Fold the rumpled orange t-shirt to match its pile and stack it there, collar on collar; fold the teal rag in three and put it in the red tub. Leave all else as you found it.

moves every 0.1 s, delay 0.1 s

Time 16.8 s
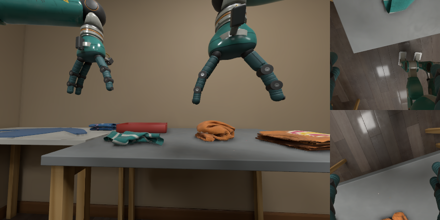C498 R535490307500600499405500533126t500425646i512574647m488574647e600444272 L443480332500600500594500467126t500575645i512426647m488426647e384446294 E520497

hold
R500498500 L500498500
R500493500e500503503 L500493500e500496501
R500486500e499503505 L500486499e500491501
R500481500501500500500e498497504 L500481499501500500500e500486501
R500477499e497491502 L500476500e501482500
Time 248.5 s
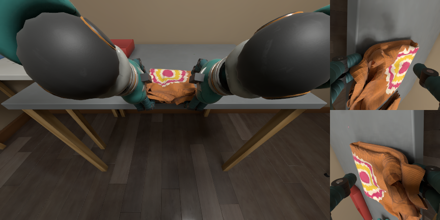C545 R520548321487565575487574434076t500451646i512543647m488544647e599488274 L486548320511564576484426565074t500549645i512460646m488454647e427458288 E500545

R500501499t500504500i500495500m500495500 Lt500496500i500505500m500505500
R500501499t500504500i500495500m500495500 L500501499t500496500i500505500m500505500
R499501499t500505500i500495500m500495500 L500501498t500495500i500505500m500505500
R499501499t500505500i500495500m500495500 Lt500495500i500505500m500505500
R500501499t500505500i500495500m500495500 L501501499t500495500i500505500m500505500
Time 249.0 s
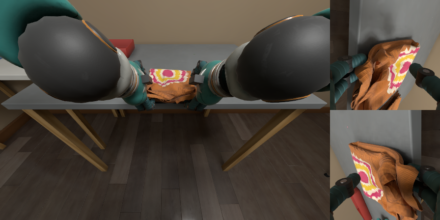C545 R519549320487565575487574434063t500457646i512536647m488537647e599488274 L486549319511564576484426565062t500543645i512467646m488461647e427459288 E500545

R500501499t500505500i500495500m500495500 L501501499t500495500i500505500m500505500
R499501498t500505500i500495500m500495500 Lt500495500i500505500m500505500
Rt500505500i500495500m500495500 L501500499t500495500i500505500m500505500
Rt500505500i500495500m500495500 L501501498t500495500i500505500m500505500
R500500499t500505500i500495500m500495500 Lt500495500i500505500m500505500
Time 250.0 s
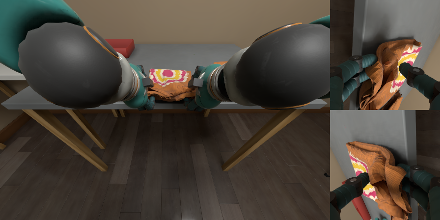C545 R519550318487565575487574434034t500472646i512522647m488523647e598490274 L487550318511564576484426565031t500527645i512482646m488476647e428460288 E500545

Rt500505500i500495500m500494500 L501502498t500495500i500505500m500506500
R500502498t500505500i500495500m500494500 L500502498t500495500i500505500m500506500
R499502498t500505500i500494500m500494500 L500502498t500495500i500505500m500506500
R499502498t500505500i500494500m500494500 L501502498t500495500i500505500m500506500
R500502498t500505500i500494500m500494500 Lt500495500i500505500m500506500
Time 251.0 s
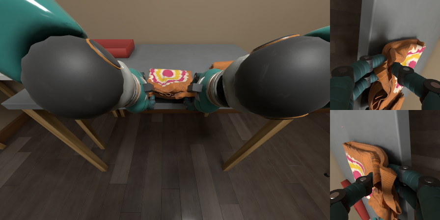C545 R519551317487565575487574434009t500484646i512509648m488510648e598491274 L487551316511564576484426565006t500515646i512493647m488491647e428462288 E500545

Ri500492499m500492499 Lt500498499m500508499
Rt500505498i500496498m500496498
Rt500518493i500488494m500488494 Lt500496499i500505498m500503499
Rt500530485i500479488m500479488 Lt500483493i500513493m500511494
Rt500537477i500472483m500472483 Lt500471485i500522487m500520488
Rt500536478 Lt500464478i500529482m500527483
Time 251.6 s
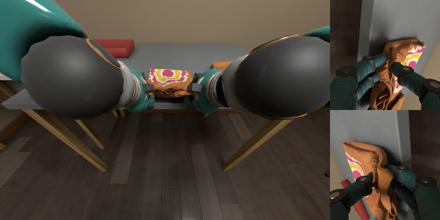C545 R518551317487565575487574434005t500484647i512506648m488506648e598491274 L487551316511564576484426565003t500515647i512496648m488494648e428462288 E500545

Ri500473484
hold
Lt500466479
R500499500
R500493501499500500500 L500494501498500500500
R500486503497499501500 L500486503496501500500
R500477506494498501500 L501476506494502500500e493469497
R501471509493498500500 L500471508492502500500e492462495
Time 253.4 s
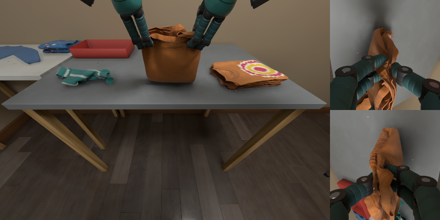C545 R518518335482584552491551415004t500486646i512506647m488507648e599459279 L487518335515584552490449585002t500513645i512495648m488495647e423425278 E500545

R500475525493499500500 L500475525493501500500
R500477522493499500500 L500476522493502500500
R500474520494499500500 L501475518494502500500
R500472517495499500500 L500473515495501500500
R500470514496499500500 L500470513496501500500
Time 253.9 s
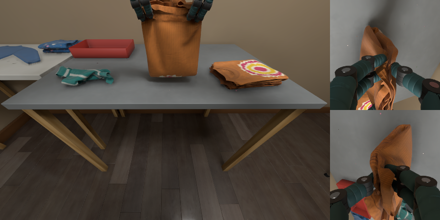C545 R518503348481590539494539408004t500486645i512506648m488507648e590451283 L487503348516590540491461592001t500513645i512494649m488495647e424425279 E500545

R500469511497499500500 L500469511496501500500
R501474508498500499500 L500474508497501500500
R500481506498500499500 L500481505498501500500
R500490503 L500490503
hold
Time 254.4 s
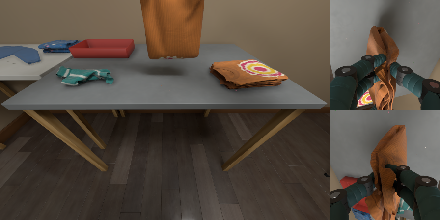C545 R518489353481592534495534406004t500486645i512506648m488507648e585446284 L487490353517592535493466594001t500513645i512494649m488495647e426424279 E500545

hold
hold
L500499500
hold
hold
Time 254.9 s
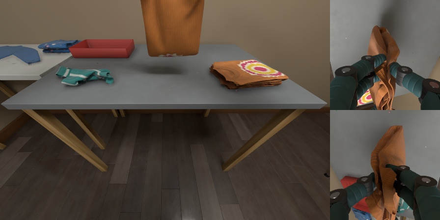C545 R518489353482592534495534406004t500486645i512506648m488507648e585446284 L487489353517592535493466594001t500513645i512494649m488495647e426424279 E500545

L500500500499500500500
hold
hold
hold
hold
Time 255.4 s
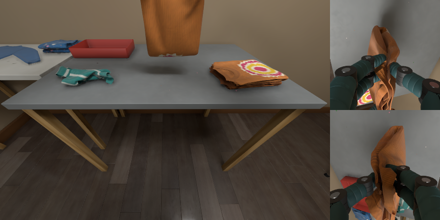C545 R518489353482592534495534406004t500486645i512506648m488507648e585446284 L487489353517593534493467594001t500513645i512494649m488495647e426424279 E500545

hold
hold
hold
hold
hold
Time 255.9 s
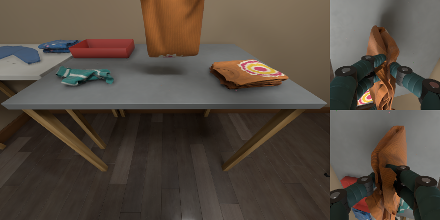C545 R518489353482592534495534406004t500486645i512506648m488507648e585446284 L487489353517593534493467594001t500513645i512494649m488495647e426424279 E500545

hold
hold
B501501497
B504502489
B508503479
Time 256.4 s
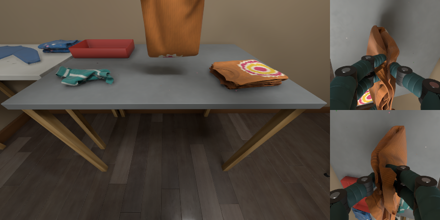C545 R518489353482592534495534406004t500486645i512506648m488507648e585446284 L487489353517593534493467594001t500513645i512494649m488495647e426424279 E500545

B512505468
B515507459
B518508450
B522509443
B524509436
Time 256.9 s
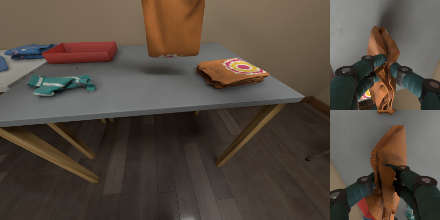C545 R518489353482592534495534406004t500486645i512506648m488507648e585446284 L487489353517593534493467594001t500513645i512494649m488495647e426424279 E500545

R500500501499500501500 B526510430
B528511426
B530512422
B530512421
B530511420
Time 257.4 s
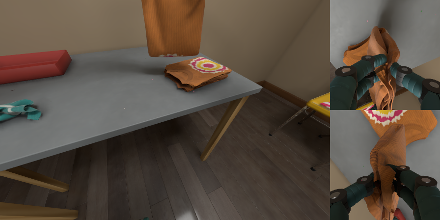C545 R518489353481592534495534406004t500486645i512506648m488507648e585446284 L487489353517593534493467594001t500512645i512494649m488495647e426424279 E500545

B530511421
B529511423
B527511427
B526510431
Lt500469481 B524509437
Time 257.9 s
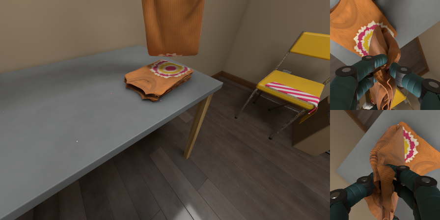C546 R518489353481592534495533406004t500486645i512506648m488507648e585446284 L487489353517593534493467594000t500511645i512495648m488495647e426424279 E500545

R501500500 B521508444
B518508452
B514507460
L499499499501500499500 B511505470
B508503480
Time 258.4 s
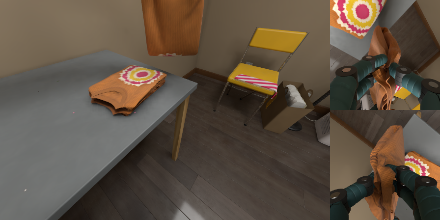C546 R518489353481592534495533406004t500486645i512506648m488507648e585446284 L487489353517593534493467594000t500511644i512495648m488495647e426424279 E500545

B504501490
hold
hold
L500499499500500500500
hold
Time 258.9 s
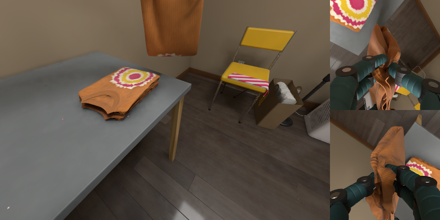C545 R518489353481592534495533406004t500486645i512506648m488507648e585446284 L487489353517592534492466594000t500511644i512495648m488495647e425424279 E500545

hold
hold
hold
hold
R500500500 L500500500
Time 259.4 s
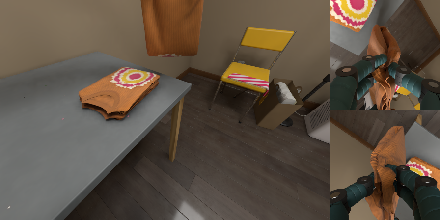C545 R518489353481592534495533406004t500486645i512506648m488507648e585446284 L487489353517592534492467594000t500511644i512495648m488495647e426424279 E500545

hold
hold
hold
hold
hold
hold
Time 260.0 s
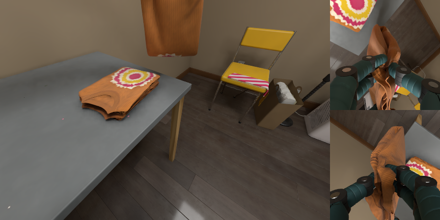C545 R518489353481592534495533406004t500486645i512506648m488507648e585446284 L487489353517592534492467594000t500511644i512495648m488495647e426424279 E500545

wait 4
R492500499500502500500 L492500502500502500500
R483500497500504500500 L484500504500504500500
R473500496500506500500 L475500506500506500500
R467500495500508500500 L470500507500507500500
R466500494500508500500 L469500508500508499500
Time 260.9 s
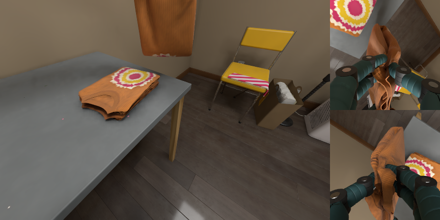C545 R512489352483592535490533406004t500486645i512506648m488507648e580446285 L481489355519592533498467594000t500511644i512495648m488495647e421426279 E500545

R468500495500509500500 L471501508500508499500
R472500496500509500500 L474501507500508500500
R474501495500508500500 L476501506500508500500
R476501496501508500500 L478501505500508500500
R478501496501509500500e477495500 L481501505501509500500
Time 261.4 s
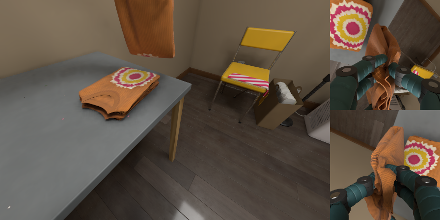C545 R495490349489592537476533409004t500486645i512506648m488507648e565445288 L466490358524592530512467594000t500511644i512496648m488495647e412431277 E500545

R482502496500509500500e479495499 L484501504501509500500
R484501497500508500500 L486502503500508500500
R487502497500508500500t500534480 L489502502500508500500
R490503498500508500500 L491503501500508500500
R494504498500508500500 L494503500500507500500
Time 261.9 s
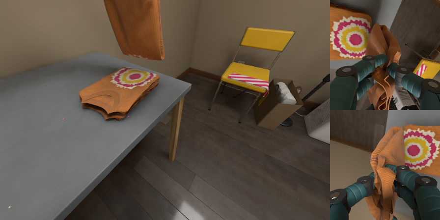C545 R486491347495592538462534414004t500486645i512506648m488507648e553443287 L457491360529592526527466590000t500510644i512496648m488495647e408435277 E500545

R497506498500506501500 L496505500500506500500
R498512498500503501500 L498512499
R499519499500501500500 L500519499
R500519499 L499520499
R500515500 L500515500
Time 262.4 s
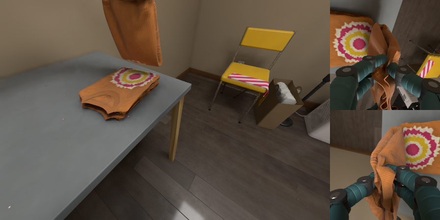C545 R484496346498592538454533418004t500486645i512506648m488507648e550446288 L455496360531592523534467588000t500510644i512496648m488495647e406439278 E500545

R500508500 L500508500
hold
hold
hold
hold
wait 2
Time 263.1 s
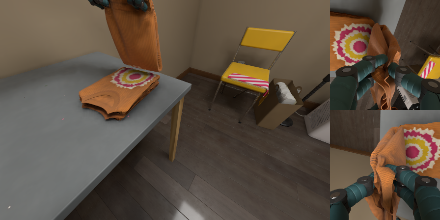C545 R484500346498592539455534417004t500486645i512506648m488507648e551448288 L455500360531592523534466588000t500510644i512496648m488495647e406441278 E500545

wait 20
R498503496501501500500 L498503496501500499500
R496507492502501499500 L496507492502500499500
R494512489503501498500 L494512488503499499500
R493515486504501498500 L493515486504499498500
R494518485505502498500 L493517484504499497500
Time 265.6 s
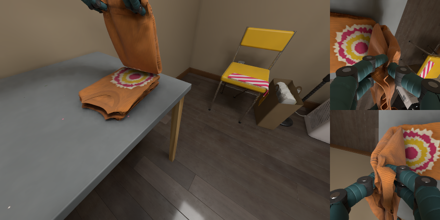C545 R482503343500591541454536419004t500486645i512506648m488507648e551449288 L454503357532591526533463587000t500510644i512496648m488495647e401441275 E500545

R494517485505502498500e497502500 L494517484504499498500e480499486
R493516484504501498500 L493517484505499498500e482498486
R493514483504501498500m500472484 L493515483504499498500
R493515482504501498500 L493515482504499498500
R493516482504501498500 L493515483504499498500
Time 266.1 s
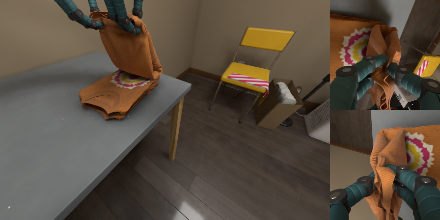C545 R479512335504587549454545423003t500486645i512506647m488507647e548451288 L450512348535587534530455584000t500510644i512496648m488495647e390441268 E500545

R493515483504501498500 L493515483504499498500
R493516483504501498500 L493516483504499498500
R493516483504501498500 L494517484504499498500
R494516484504501498500 L494517484504499498500
R494517484504501498500 L494517484504499498500m500525485
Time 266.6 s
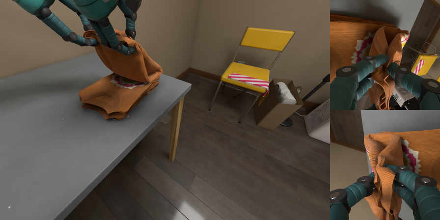C545 R475522325509582556455553428003t500486646i512506647m488507647e542455287 L446521338538582542526447580000t500510644i512496648m488495647e381442259 E500545

R494518484505501498500 L494518485505499498500
R494518485505502498500 L494518486505499498500
R494518486504501498500 L494519486504499498500
R494519486504501498500 L494519486504499498500
R495519486505501498500 L495519486505499498500
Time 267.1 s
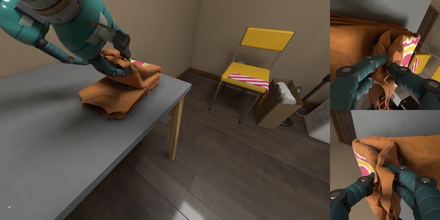C545 R472530317513578562456560433003t500486646i512506647m488507647e536460286 L444530331540578549523440577000t500511644i512496648m488495647e377446255 E500545

R495519486505501498500 L495519487505499498500
R494519486504501498500 L494519487505499498500
R494519487504501498500e481511492 L493519487505499498500
R494518487505501498500 L494518488505499498500
R495515489504501498500 L495515490504499499500
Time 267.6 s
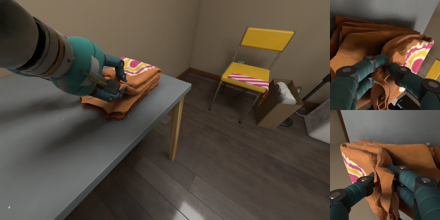C545 R469541310517572568457567440003t500486646i512506647m488506647e527467282 L441541323542571556519433572000t500511644i512496648m488495647e370458247 E500545

R497511493502501499500 L496510493503500499500
R499506496501501500500 L498506497502500499500
hold
hold
hold
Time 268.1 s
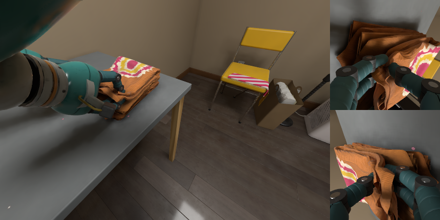C545 R468545307519568571458571443003t500486646i512506647m488506647e522471280 L439545320543568560517429569000t500511644i512496648m488495647e367465243 E500545

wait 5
R500499500t500530483i500478487m500478487 L500499500t500474485i500523486m500520488e499503498
Rt500513493i500496495m500495495 L500498500t500491494i500504494m500503495e499504497
R501498501t500493499i500515499m500514499 L500498501500500501500t500510500i500484498m500485499e499502498
R501497501t500487500i500520500m500519500 L500496502t500517501i500479499m500480500e500501499
R501497501500499500500t500485501i500520500m500519500 L501498501t500520503i500477500m500480501
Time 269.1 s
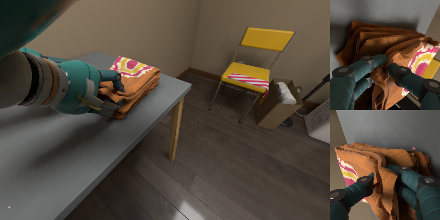C545 R468545307519568571458571443012t500484644i512512646m488513646e523470280 L440545320542568560517429569008t500514643i512489646m488488645e367466242 E500545

R501498501t500489500i500518500m500512500 L500497501t500512502i500485501m500488501
R501498501t500497500i500515500m500504500 L500498501t500504500i500490500m500496500
R500498500i500513501 L500498501t500499500i500493501
R500498501i500510501m500499500 L500497501m500501500
R501498501i500507501 L500496501
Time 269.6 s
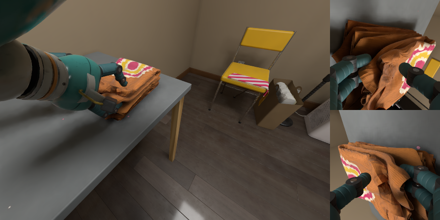C545 R469543307518568571458570443039t500472645i512528645m488527646e523469281 L440543321542568560517429569038t500528645i512472646m488473646e367465242 E500545

R501498501i500505501m500499500 L500497502i500498500
Ri500503501 L501498502i500503500
Ri500501501 Li500505500
R500500500i500500501 L500499500
Ri500499501
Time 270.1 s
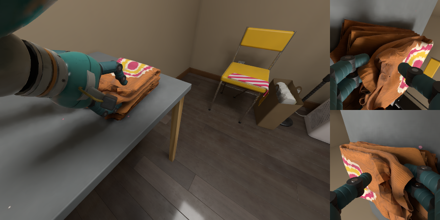C545 R469542308518568571458570443040t500472645i512532646m488526646e524468281 L440542322542568560517429569037t500527646i512471647m488474646e367465242 E500545

Ri500498501
Ri500497501
R500500499500500499500i500497500 L500500499
R499500496i500497500 L498501496
R497500493 L496501492
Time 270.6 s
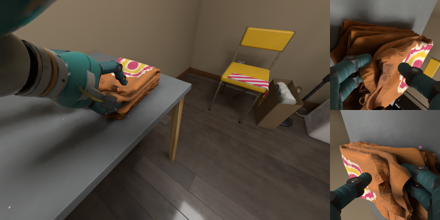C545 R469542308518568571458571443038t500472645i512529647m488526646e524468281 L440542321542568560517429569036t500527646i512474647m488474646e367465242 E500545

R495500489i500498499 L495500489
R494500487 L494500487
R493500486 L493501486
R493500486 L494501486499500500500
R493500486499500501500 L494500486
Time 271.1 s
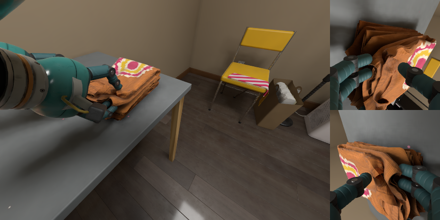C545 R466542301519568571459571443037t500472645i512526646m488526646e519470279 L436542315542568560517429569036t500527646i512474647m488474646e364463236 E500545

R493500486 L493500485498500501500
R493500486499500501500 L493500485
R494500486498500501500 L493500486498500501500
R494500486497499501500 L494500487498501501500
R494498488497499501500 L495497488497501501500
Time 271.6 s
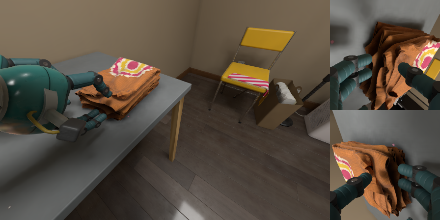C545 R463542294518570569458569441037t500472645i512526646m488526646e517471277 L433542307541570558518432571036t500527646i512474647m488474646e363460231 E500545

R495494489495499502500 L495494489495501502500
R496490491494499503500 L496491490494501503500
R497491494495499502500 L497491493494501503500
R498494496497499501500 L498494496496501502500
R499496498498500501500 L499497498
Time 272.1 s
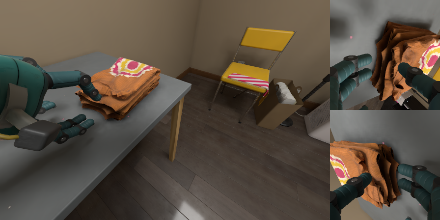C545 R460539288514576563457562435037t500472645i512526646m488526646e518469278 L431539302539577551522438576036t500527646i512474647m488474646e363453228 E500545

hold
R500500500500500500500
hold
R500500502t500496500i500504500m500504500
R500498505498500500500
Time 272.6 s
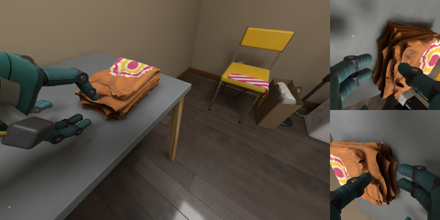C545 R460538288513577562456561434037t500472645i512526646m488526646e518469278 L430538301539578550523440576036t500527646i512474647m488474646e363451228 E500545

R501495508497499501500
R501494512495499501500t500499500
R502493515494499500500
R502494516494499500500
R502496516493499501500
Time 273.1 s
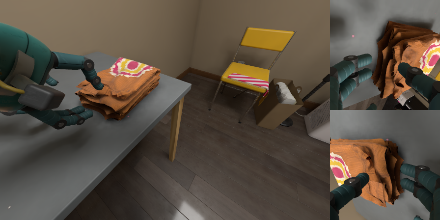C545 R460535294512582556457555428044t500469645i512530646m488530646e522467280 L430538301539577550523440576036t500527646i512474647m488474646e363452228 E500545

R503498517493499501500
R504499517493499501500
R505500518493499502500
R505500518493499502500
R505500516493499501500
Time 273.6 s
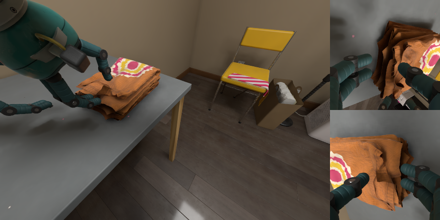C545 R462535303509589545457544421044t500469645i512530646m488530646e529466284 L430538301539578550523440576036t500527646i512474647m488474646e363452228 E500545

R504502512494499501500
R503507509
R502511506
R501512503500500500500
R501509501
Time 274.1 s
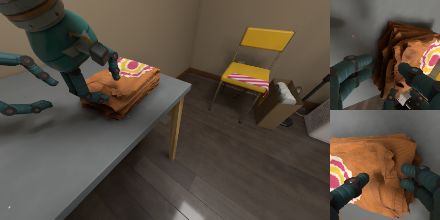C545 R464538308507592538457538418044t500469645i512530646m488530646e533468285 L430538301539578550523440576036t500527646i512474647m488474646e363452228 E500545

hold
hold
hold
R500501500497500501500t500501500i500499500m500499500
R500502501494499503500t500508498i500494499m500494499
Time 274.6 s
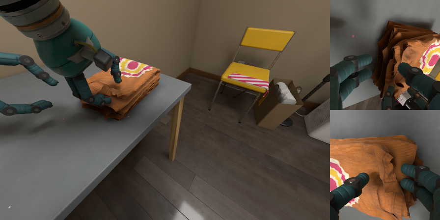C545 R464540308507592538457537418044t500469645i512530646m488530646e533470285 L430538301539577550523440576036t500527646i512474647m488474646e363452228 E500545

R501503502491499504500t500503500i500498500m500497500
R502503502489499505500t500510498i500492499m500492499
R502504502488499506500t500497501i500501500m500501500
R501504502488499506500i500502501
R500503501490499505500m500504501
